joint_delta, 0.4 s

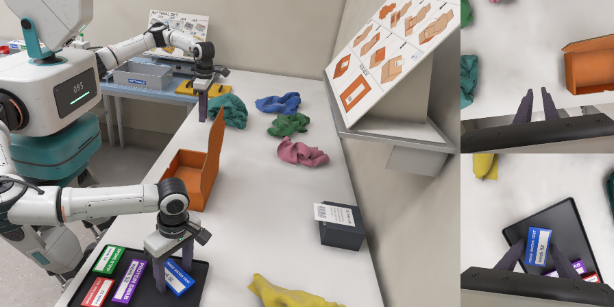R joints 83 47 -87 73 -94 87 -121, 551 -339 16, 0 0 -100, -54 -84 0, 70. L joints 117 52 -109 98 -74 90 -136, 470 281 157, 1 1 -100, 0 -100 -1, 22. Torso joints 315. Base. Camera 717 -814 695, -10 84 -53, 98 16 8

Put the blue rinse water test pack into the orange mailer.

R500500500500500500500494 B500500500
